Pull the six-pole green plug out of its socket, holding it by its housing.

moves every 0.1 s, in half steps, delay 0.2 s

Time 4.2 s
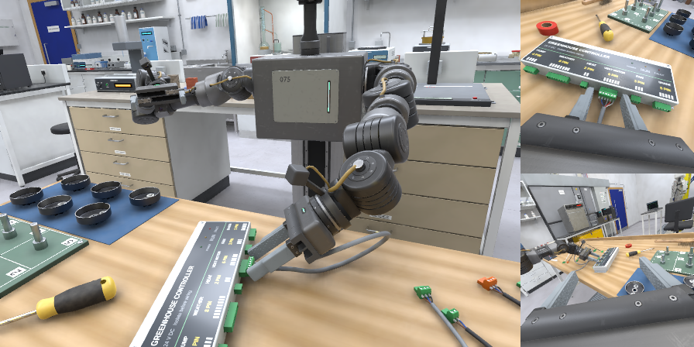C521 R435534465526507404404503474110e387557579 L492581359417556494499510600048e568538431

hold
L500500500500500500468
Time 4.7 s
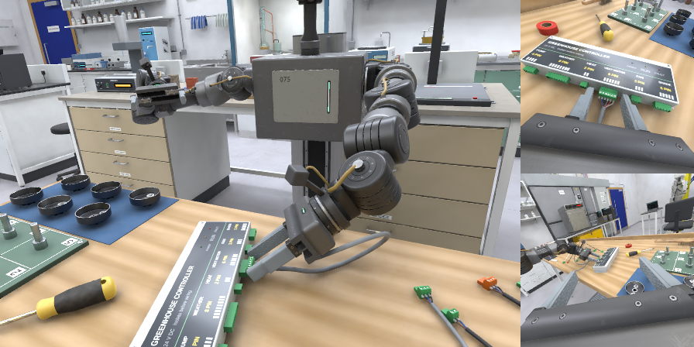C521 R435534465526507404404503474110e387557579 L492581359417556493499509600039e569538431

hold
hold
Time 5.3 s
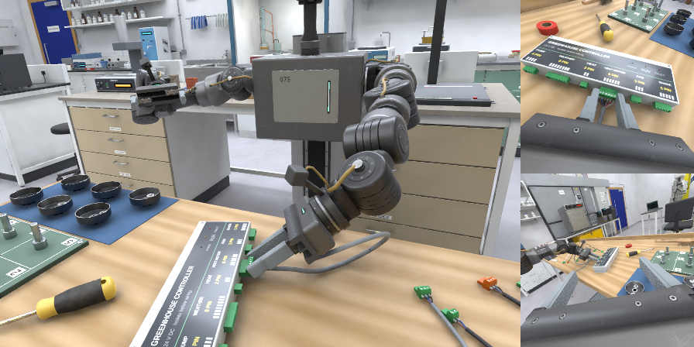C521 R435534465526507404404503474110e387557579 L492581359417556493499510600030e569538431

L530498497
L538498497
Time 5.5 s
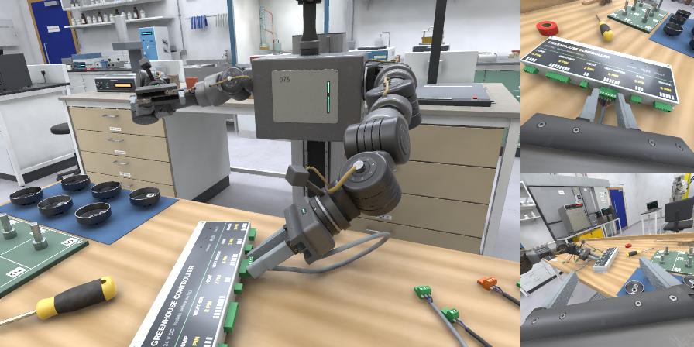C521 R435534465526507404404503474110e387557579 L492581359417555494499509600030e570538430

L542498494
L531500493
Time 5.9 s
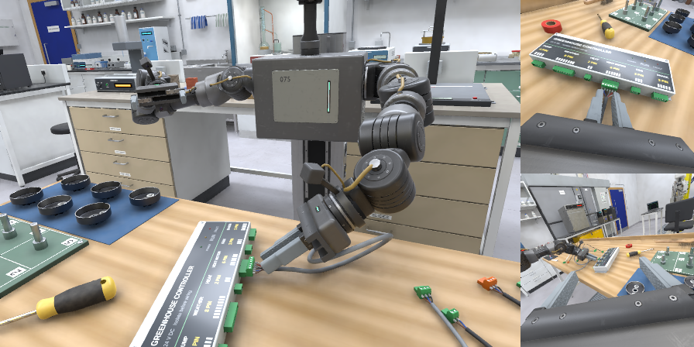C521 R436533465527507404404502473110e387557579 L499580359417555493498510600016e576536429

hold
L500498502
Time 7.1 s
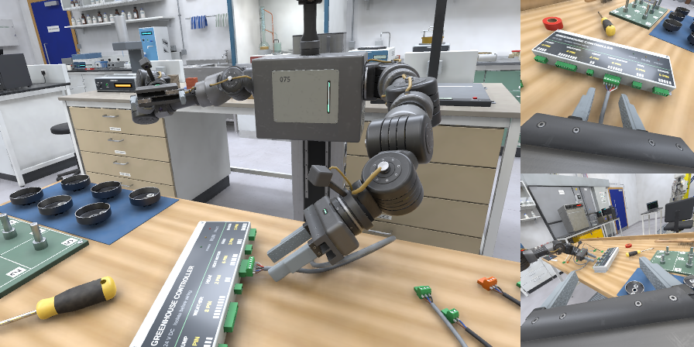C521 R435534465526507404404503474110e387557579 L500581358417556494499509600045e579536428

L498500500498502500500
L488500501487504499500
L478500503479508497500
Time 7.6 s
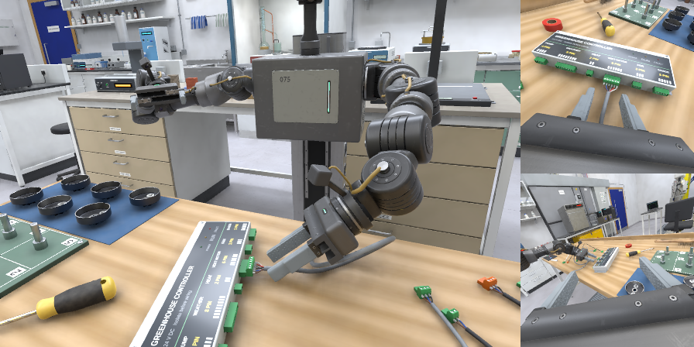C521 R435534465526507404404503474110e387557579 L499581358417556493500512599045e579536428

L474498504473510498500
L478500501477508497500
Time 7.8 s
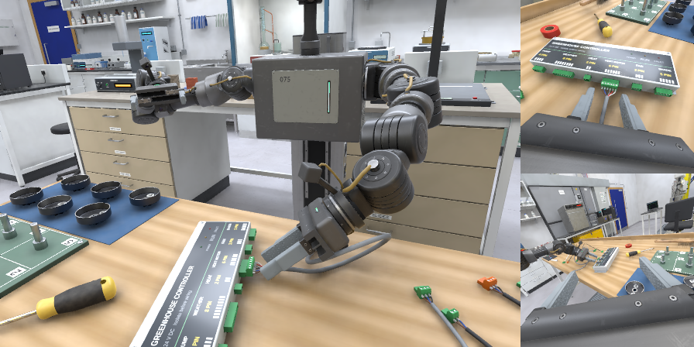C521 R435534465526507404404503474110e387557579 L497581359418556491503521598045e579536428

L484500502483506498500
L488500501489504498500
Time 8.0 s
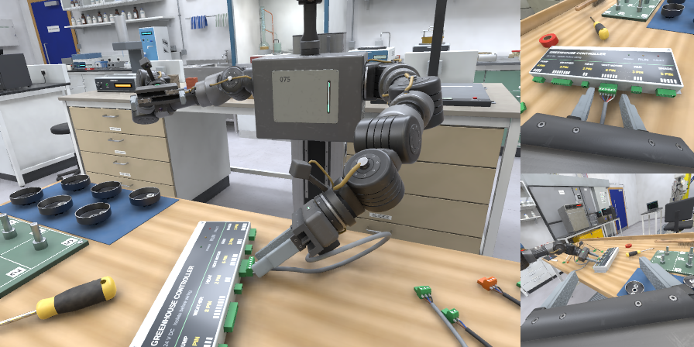C521 R435534465526507404404503474110e387557579 L494581359418555488508532594045e580536428

L494500501494504499500
hold
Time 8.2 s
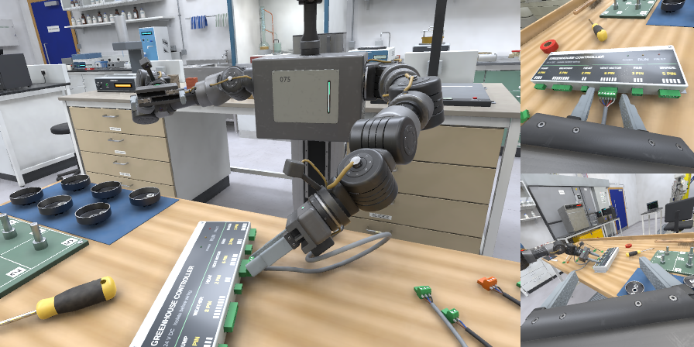C521 R435534465526507404404502474110e387557579 L492581359418556487510536593045e580536428

L500500500498500500500
hold
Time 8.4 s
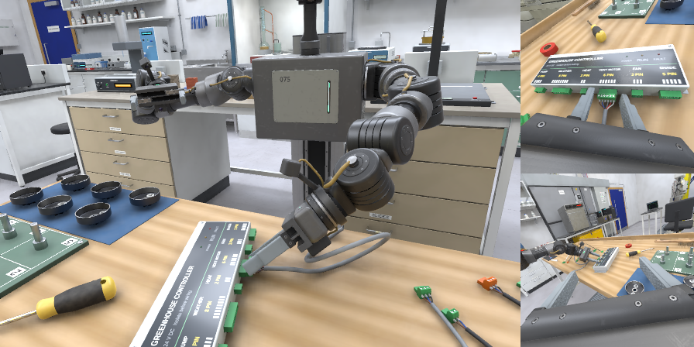C521 R435534465526507404404503474110e387557579 L491581359418555487511538592045e580536428

hold
L500500500500500500471
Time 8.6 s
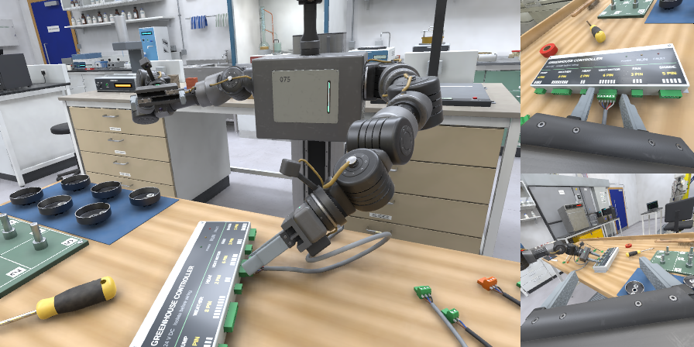C521 R435534465526507404404503474110e387557579 L491581359418555486511539591045e580536428

hold
hold
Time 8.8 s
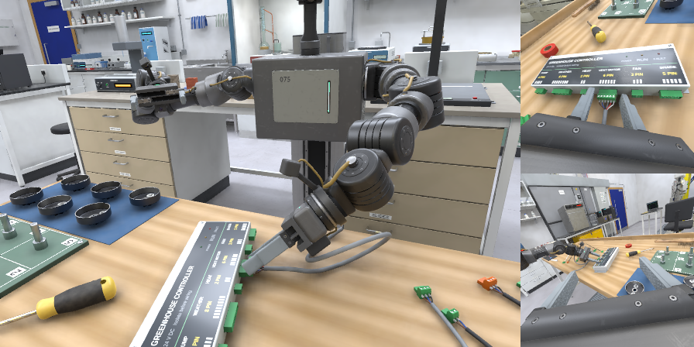C521 R435534465526507404404503474110e387557579 L491581359418555486511539591045e580536428

hold
hold
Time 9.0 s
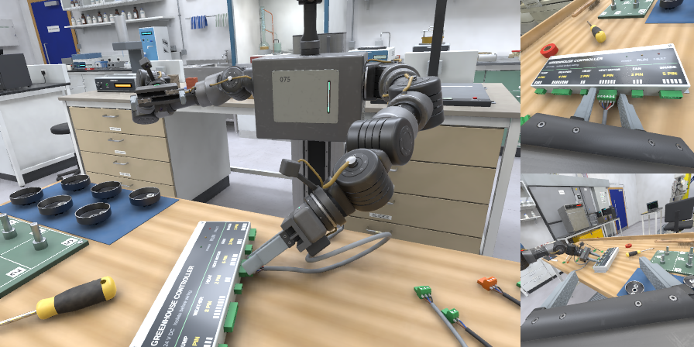C521 R435534465526507404404503474110e387557579 L491581359418555486511539591034e580536428

L506498501
L512496499
L518496500
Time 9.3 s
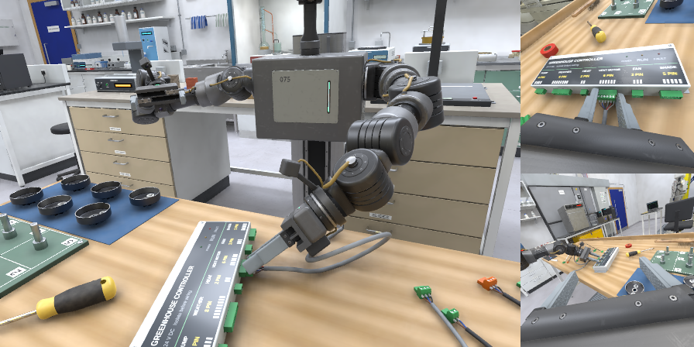C521 R435534465526507404404503474110e387557579 L491581359418555486511539591032e580536428

L524494498
L531494499
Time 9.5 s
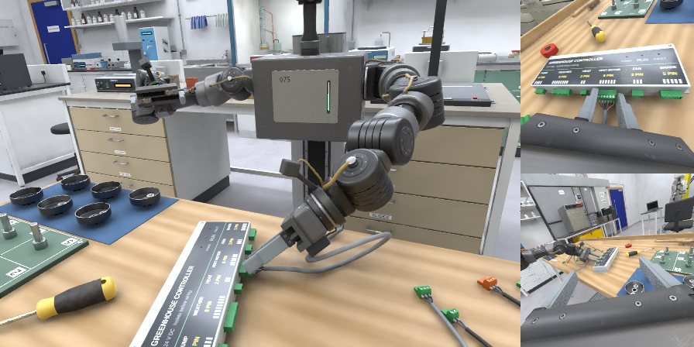C521 R435534465526507404404503474110e387557579 L491581359418555486511539591032e581536427

L540494497
L549494497
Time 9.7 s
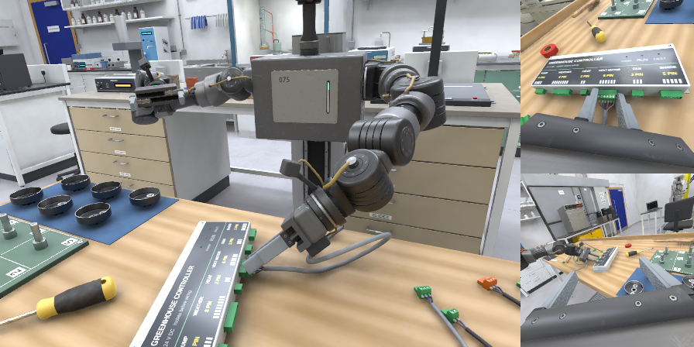C521 R434534465526507404403503474110e387557579 L491581359417555486511539591032e582536427

L556496495
L560496494
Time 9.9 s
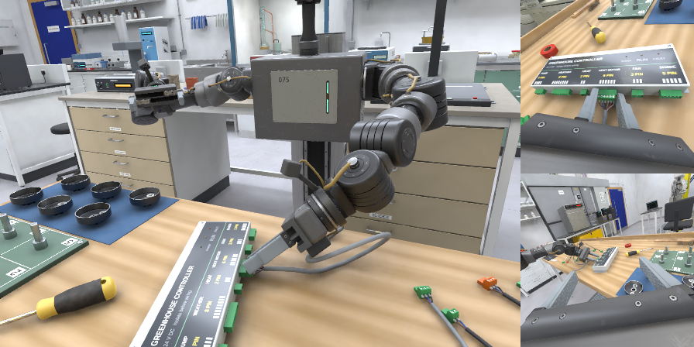C521 R434534465526507404404503474110e387557579 L492581359417554487511539591032e583536427

L542496496
R496502501 L506502499
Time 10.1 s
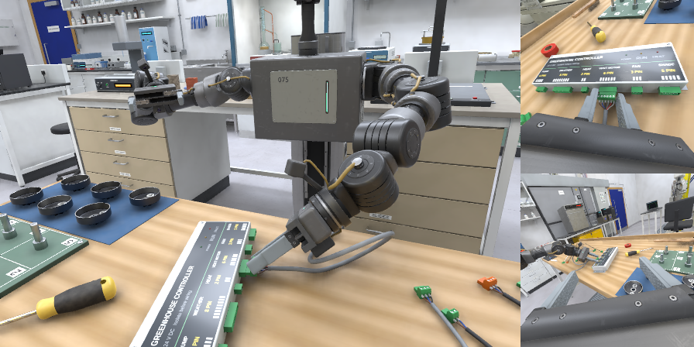C521 R435534465527507404404503473110e387557578 L498581359418555486510539591032e590535426

R488504503 L488502501
R493500504 L488500501
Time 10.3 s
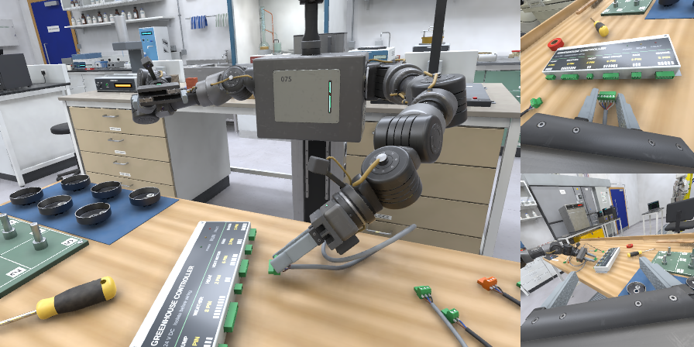C521 R437533465527507404404502473110e387557578 L503580358418555485510539591032e591535426

L498498500
L504500499
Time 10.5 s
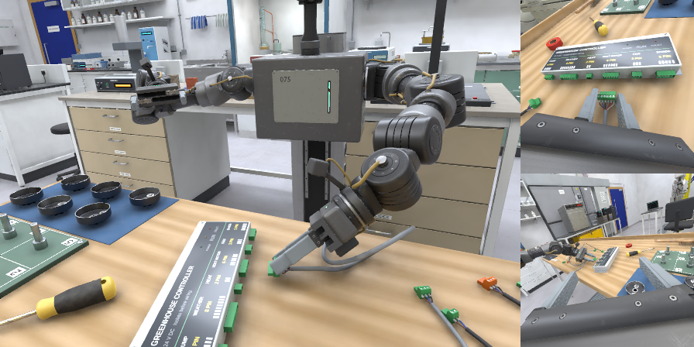C521 R435534465526507404403503474110e387557579 L500581358418555486511539591032e589535426

R502500500 L504500499
R500502500 L504500499
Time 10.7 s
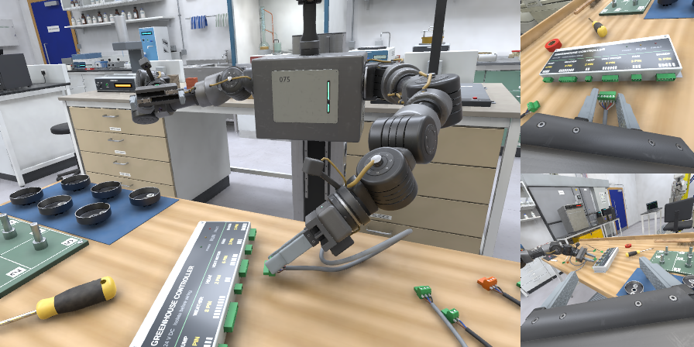C521 R435534465526507404403502474110e387557579 L500581358418555486511539591032e589535426

R500500500
hold
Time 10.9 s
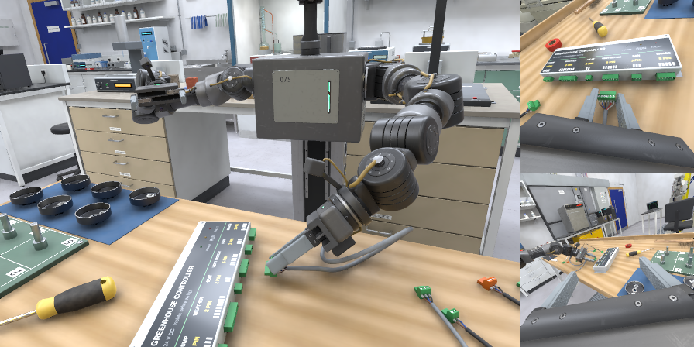C521 R435534465526507404404502474110e387557579 L500581358418555486511539591032e589535426

hold
L500500500
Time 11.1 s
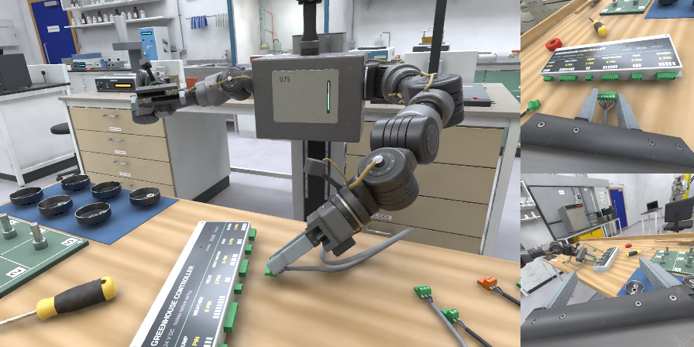C521 R435534465526507404404503474110e387557579 L500581358418555486511539591032e590535426

hold
L501502504507500496500
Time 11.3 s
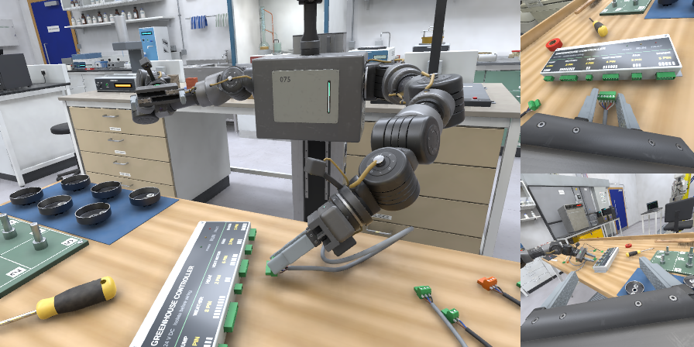C521 R435534465526507404404503474110e387557579 L501581358418555486511539591032e590535426

L503504505515498492500
L504506507520496489500
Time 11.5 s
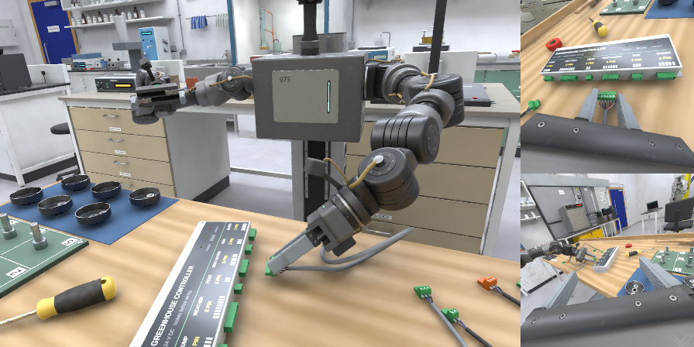C521 R435534465526507404404503474110e387557579 L501581358418555486511539591032e590535426

L506510507522496489500
L506510507522496489500
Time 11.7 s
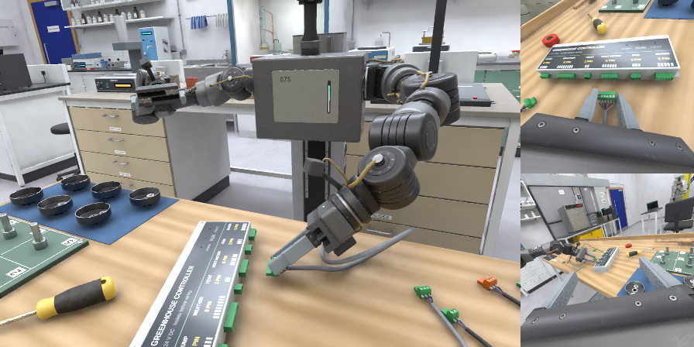C521 R435534465526507404404503474110e387557579 L501581359420558489511533594032e587534426

L504510507520496489500
L503510505518496490500
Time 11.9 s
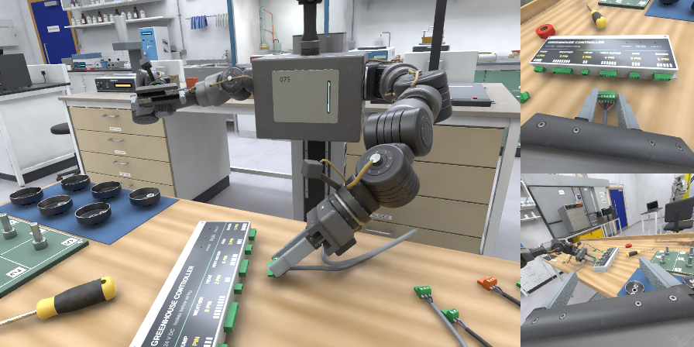C521 R435534465526507404404503474110e387557579 L501582359422562492511526596032e583533427

L501508504515496492500
L500504502509498496500
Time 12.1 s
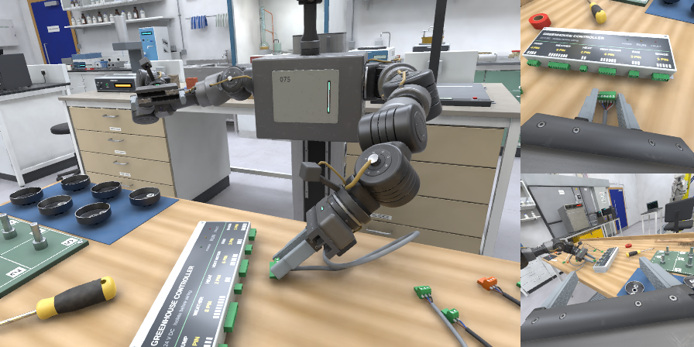C521 R435534465526507404404503474110e387557579 L502583360424565496511519598032e578533428

hold
hold
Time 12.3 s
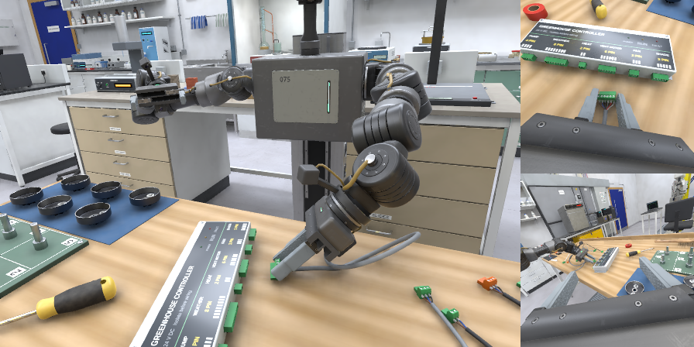C521 R435534465526507404404503474110e387557579 L502584360426567498510514599032e573534430

hold
hold
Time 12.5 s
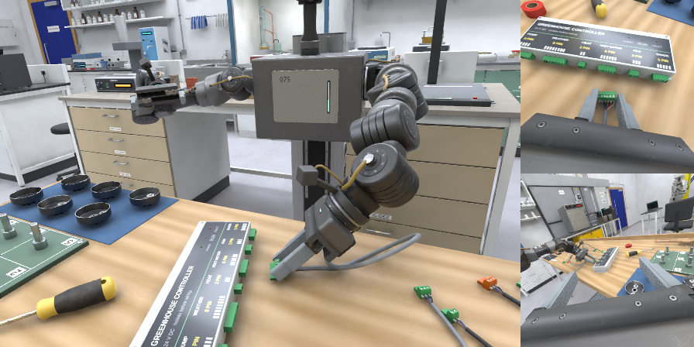C521 R435534465526507404404503474110e387557579 L502584360426567498510513599032e571534430

L500498500500500500520
hold
hold
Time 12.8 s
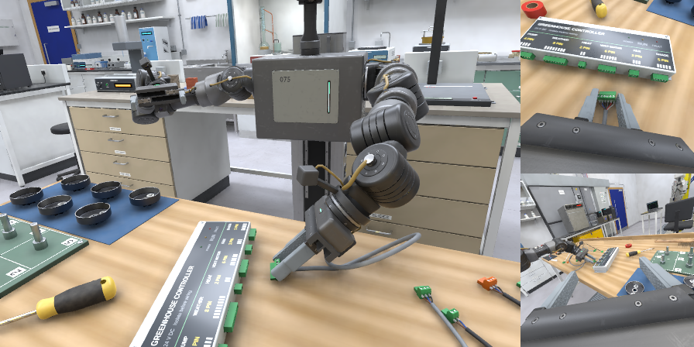C521 R435534465526507404404503474110e387557579 L502584360426567498510513599032e571534430

L500500500
L500496500e494500501
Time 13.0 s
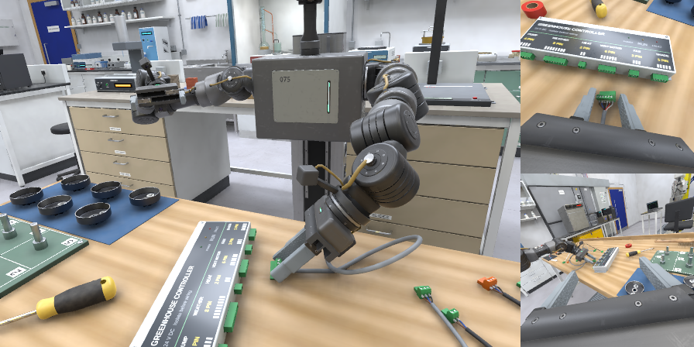C521 R435534465526507404404503474110e387557579 L502584360426567498510513599052e571534430

L502478501501498504500e502488500
L505450505502496508500e527466494
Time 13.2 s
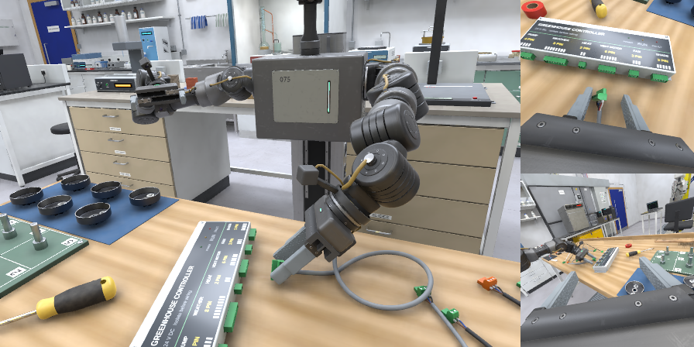C521 R435534465526507404404503474110e387557579 L502584360426567498510513599052e571534430

L517416512505494513500
L529396518506492515500
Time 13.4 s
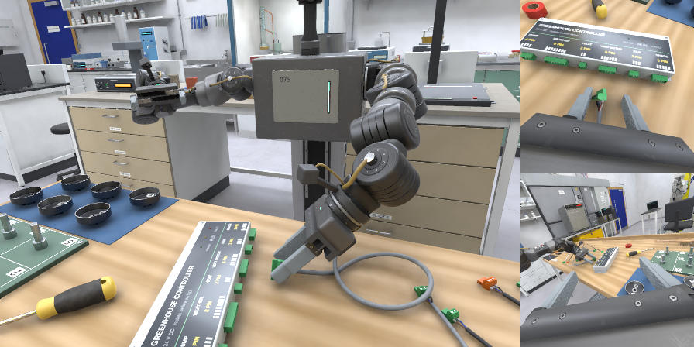C521 R435534465526507404404503474110e387557579 L502583360426567498509513599052e571534430

L536398522504492516500
L534416521503494514500
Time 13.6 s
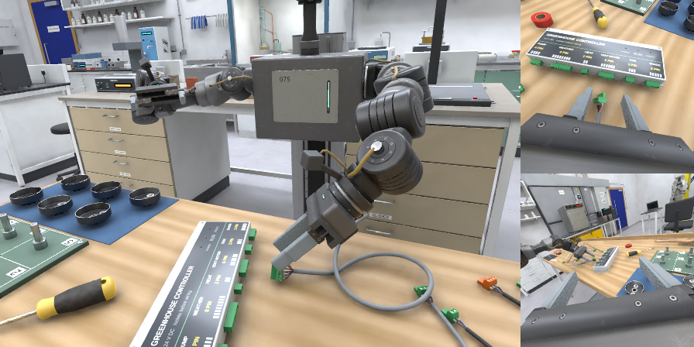C521 R435534465526507404404503474110e387557579 L504573361422563497506512599052e581526428

L522452515502498508500
hold
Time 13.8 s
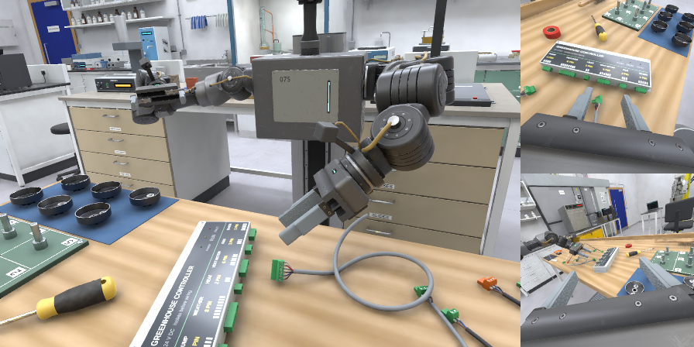C521 R435534465526507404404502474110e387557579 L507564364419559495502511599052e592524427

L500498502
hold
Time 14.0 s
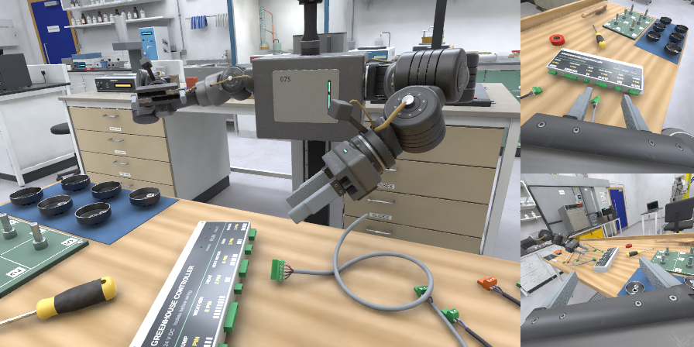C521 R436534465526507404404502474110e387557579 L509560365418557495502511599052e595523426

hold
hold
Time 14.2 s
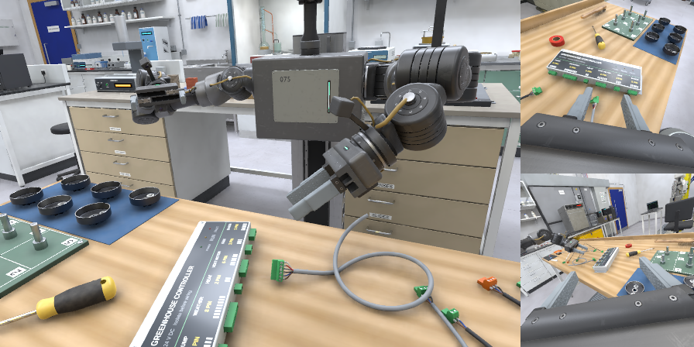C521 R435534465526507404404503474110e387557579 L509560365418557496502510599052e595523426

L500500500
hold
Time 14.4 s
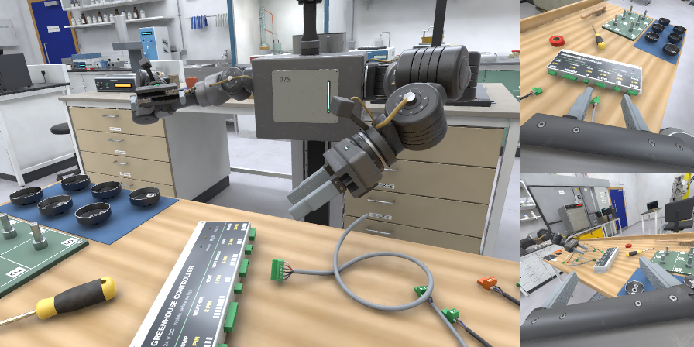C521 R435534465526507404404502474110e387557579 L509559365418557496502510599052e595523426

hold
hold
